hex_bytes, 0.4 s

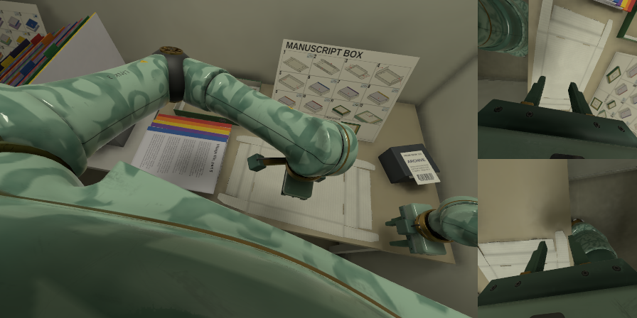R 436 604 72, 0 100 1, -10 1 -99, 43. L 121 445 177, 5 98 18, 24 -19 95, 46. Base. Camera 1477, 0 89 45, 100 0 0

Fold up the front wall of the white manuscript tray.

7D78328628048038319D18137D78507FE80081694F800800800
